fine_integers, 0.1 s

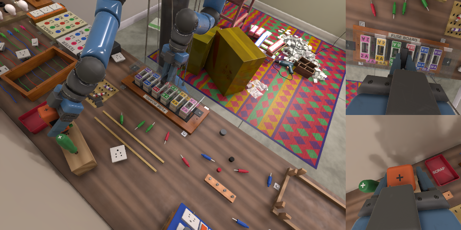R 796 -259 1013, 55 -54 -64, -70 -71 0, 68. L 483 59 994, 29 -17 -94, -49 -87 0, 18. Base. Camera 1002 107 1529, -53 1 -85, -16 98 11
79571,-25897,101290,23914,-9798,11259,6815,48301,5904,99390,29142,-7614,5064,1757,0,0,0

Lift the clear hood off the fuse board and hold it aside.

79552,-25909,101302,23925,-9797,11268,6815,48638,6594,102523,29207,-7434,5096,0,-13,-1,1
